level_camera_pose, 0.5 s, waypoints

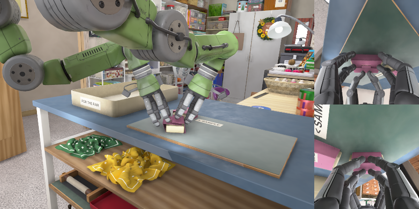R 91 225 705, -42 91 3, -7 0 -100, 4, tips 19 -10 146, 18 10 146, -18 10 146, -18 -10 147. L 24 230 710, 42 91 -3, 7 0 100, 52, tips 18 34 147, 18 -34 146, -18 -34 146, -18 35 147. Base. Camera 1117, 1 25 97, 100 -2 0
R523556426458591503493500400004t500500500i500500500m500500500r500500500 L506558427542591497507500600052t500500500i500500500m500500500r500500500 B500500500

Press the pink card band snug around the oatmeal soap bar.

R523557426t499499501i500499500r500499500 L508557427542591497507500600052r500499500
